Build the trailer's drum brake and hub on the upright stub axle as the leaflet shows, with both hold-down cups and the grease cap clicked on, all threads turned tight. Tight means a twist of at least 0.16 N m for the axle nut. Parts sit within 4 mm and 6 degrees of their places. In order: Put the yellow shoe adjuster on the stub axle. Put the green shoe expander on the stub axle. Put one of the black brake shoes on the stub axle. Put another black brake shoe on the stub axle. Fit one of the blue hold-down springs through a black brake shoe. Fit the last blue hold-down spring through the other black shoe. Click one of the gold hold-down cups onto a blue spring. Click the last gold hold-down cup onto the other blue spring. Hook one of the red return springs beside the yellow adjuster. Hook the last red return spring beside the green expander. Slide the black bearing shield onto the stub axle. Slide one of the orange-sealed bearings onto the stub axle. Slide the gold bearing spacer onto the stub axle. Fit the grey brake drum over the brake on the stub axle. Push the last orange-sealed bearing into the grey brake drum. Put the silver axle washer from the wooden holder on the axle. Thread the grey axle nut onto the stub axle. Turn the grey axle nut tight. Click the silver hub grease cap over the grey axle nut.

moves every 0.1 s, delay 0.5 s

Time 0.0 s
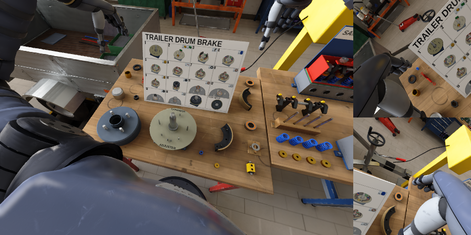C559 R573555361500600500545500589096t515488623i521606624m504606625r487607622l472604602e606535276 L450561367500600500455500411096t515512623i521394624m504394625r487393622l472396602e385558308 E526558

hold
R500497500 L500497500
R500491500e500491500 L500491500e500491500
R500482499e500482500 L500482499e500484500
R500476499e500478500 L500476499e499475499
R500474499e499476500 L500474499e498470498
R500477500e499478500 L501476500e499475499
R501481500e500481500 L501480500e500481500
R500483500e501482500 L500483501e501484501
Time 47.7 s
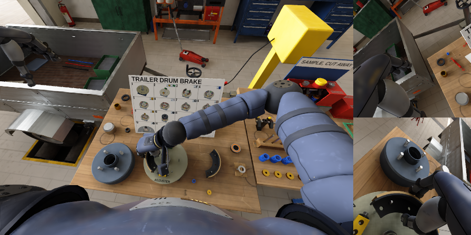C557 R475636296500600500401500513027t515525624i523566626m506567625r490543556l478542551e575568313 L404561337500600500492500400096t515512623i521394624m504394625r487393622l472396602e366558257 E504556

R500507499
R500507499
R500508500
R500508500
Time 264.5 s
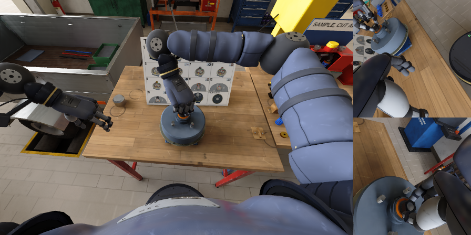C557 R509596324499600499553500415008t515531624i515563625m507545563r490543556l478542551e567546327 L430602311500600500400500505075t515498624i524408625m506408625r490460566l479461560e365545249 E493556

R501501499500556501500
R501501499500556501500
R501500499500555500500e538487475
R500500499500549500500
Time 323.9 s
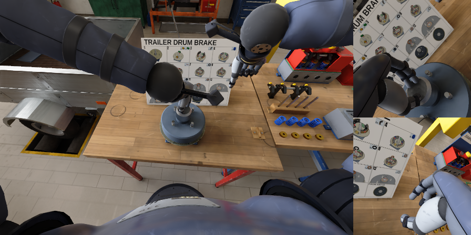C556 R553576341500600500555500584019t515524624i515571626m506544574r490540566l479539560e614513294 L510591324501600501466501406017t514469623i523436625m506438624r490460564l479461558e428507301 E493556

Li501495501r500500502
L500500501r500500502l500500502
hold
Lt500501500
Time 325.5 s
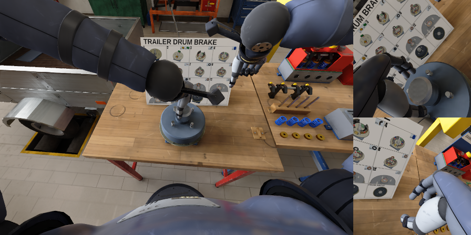C557 R553576341500600500555500584019t515524624i515571626m506544574r490540566l479539560e614512293 L509591323500600500466500406065t515494625i524413625m506413625r491460565l479461560e428505299 E493556

L500509500
L500508500t500496500i500505500m500504500
L499508500m500505500
L499507499t500496500i500505500m500505500
L500505499t500496500i500505500m500505500
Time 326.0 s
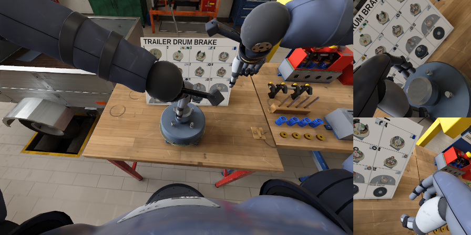C557 R553576341500600500555500584019t515524624i515571626m506544574r490540566l479539560e614512293 L509591323500600500466500406068t515495625i524412625m506412625r491460565l479461560e428505299 E493556

Lt500496500i500501500m500505500
Lt500496500m501500500
Lt500496500m500499500
Lt500496500
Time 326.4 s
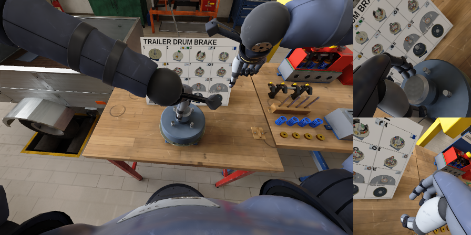C557 R553576341500600500555500584019t515524624i515571626m506544574r490540566l479539560e614512293 L509595323500600500466500406061t515492625i524416625m506415625r491460565l479461560e429508301 E493556

L500499500t500496500
L500498500t500501500
L500497500t500498500i499503500m500503500r500499499l500500499
L500496500r500499498l500500498
L500496500t500497500l500500497
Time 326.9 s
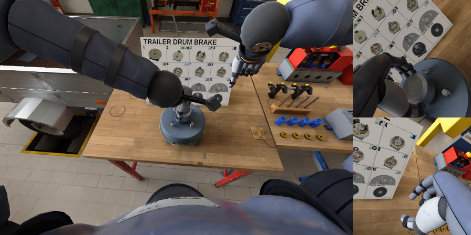C557 R553576341500600500555500584019t515524624i515571626m506544574r490540566l479539560e614512293 L509596323500600500466500406055t515487625i524417625m506417626r491460565l479461560e429508301 E493556

L500497500i500502500r499499498
Lm500501499r499500498l500499498
hold
Lr500500499
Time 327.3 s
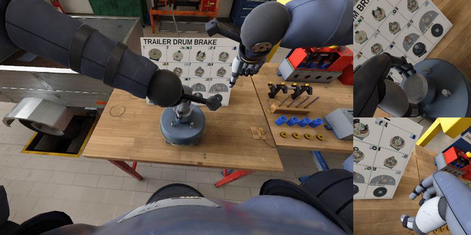C557 R553576341500600500555500584019t515524624i515571626m506544574r490540566l479539560e614512293 L509595323500600500466500406054t515487625i524417625m506417626r491460565l479461560e429508301 E493556

hold
L500502500t500496499m500502500l501500499
L500504500r500500499
L500505500
L500505500
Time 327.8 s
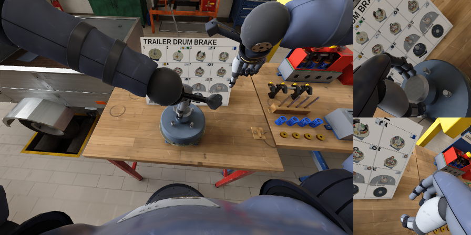C557 R553576341500600500555500584019t515524624i515571626m506544574r490540566l479539560e614512293 L509594323500600500466500406054t515486625i524418625m506417625r490459562l478460556e429508301 E493556

L500502500
L500499500
L500497500
L500496500
hold
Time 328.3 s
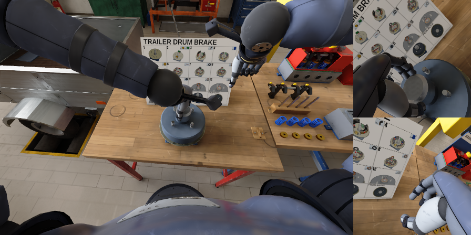C556 R553576341500600500555500584019t515524624i515571626m506544574r490540566l479539560e614512293 L509595323500600500466500406053t515486624i524418625m506418625r490459561l479460555e429508301 E493556

hold
hold
Lt500498500i500501500m500501500
L500499500t500499500i500499500m500500499
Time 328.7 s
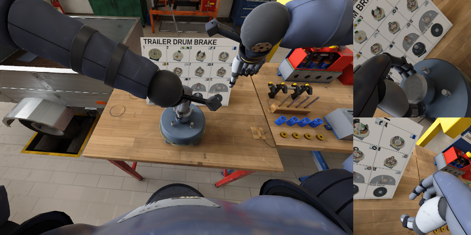C557 R553576341500600500555500584019t515524624i515571626m506544574r490540566l479539560e614512293 L509595323500600500466500406053t515486624i524418625m506417625r490459561l479460555e429508301 E493556

Lt500502500i500498500m500498500
Lt500503500i500497500m500497500
L499499500t500504500i500496500m500496500
Lt500505500i500498500m500498500r500500501
Lr500500502l500500502
Lr500501503l500501502
Lr500501503l500501503
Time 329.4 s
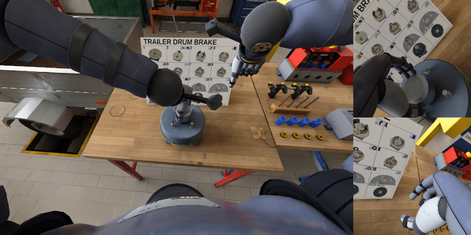C557 R553576341500600500555500584019t515524624i515571626m506544574r490540566l479539560e614512293 L509595323500600500466500406055t515487624i524417625m506417625r490459561l479460555e429508301 E493556

Lr500500502l500500502
L500498500r500500502l500500502
L501493500e500493496
L500484500500499500500r500500501e499488492
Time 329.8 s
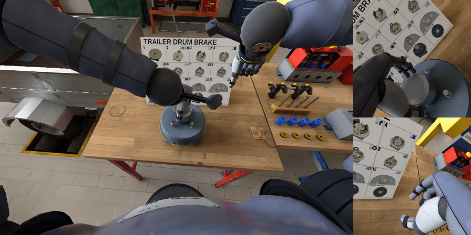C557 R553576341500600500555500584019t515524624i515571626m506544574r490540566l479539560e614512293 L509594323500600500466500406063t515492624i524414625m506414625r490459562l479460556e429508301 E493556

L500474499500498500500e496485488
L490471501500491500500e492483485
L473475503500481500500e487483483
L459482504500474500500e482486482
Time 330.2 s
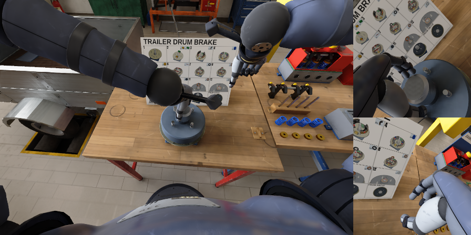C557 R553576341500600500555500584019t515524624i515571626m506544574r490540566l479539560e614512293 L509594323500600500466500406064t515493624i524414625m506414625r490460565l478461559e429508301 E493556

L451490505500472500500e479490483
L448494505500472500500e478493483
L448495506500472501500e478495484
L448496505500472501500e479497484
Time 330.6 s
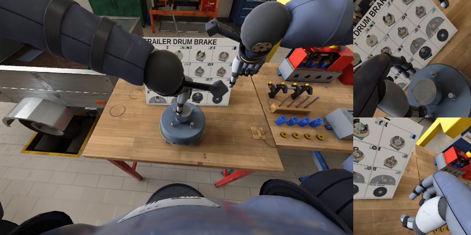C557 R552576341500600500555500584019t515524624i515571626m506544574r490540566l479539560e614512293 L507584323500600500472500404064t515493624i524414625m506414625r490460566l478461559e427501296 E493556

L448495505500472501500e479498484
L449495504499473501500e480499485
L451496504500474500500e481500486
L461497503500477500500
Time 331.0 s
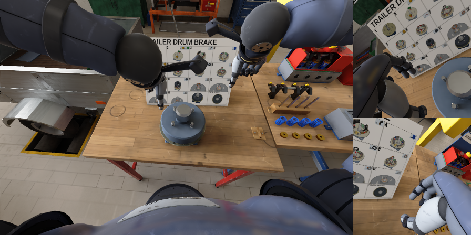C557 R553576341500600500555500584019t515524624i515571626m506544574r490540566l479539560e614512293 L487579326501600500513500401064t515493624i524414625m506414625r490460566l478461559e417497288 E493556

R500500500 L477498502500483501500
L491499501500490501500
hold
L500500500
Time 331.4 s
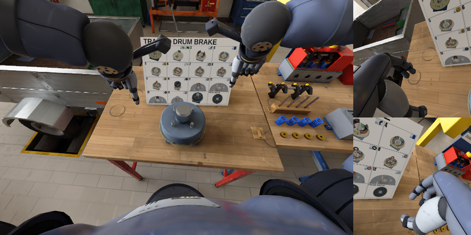C557 R553575341500600500555500584019t515524624i515571626m506544574r490540566l479539560e614512293 L465576328500600500552500415064t515493624i524414625m506414625r490460566l478461559e408496281 E493556

hold
hold
hold
hold
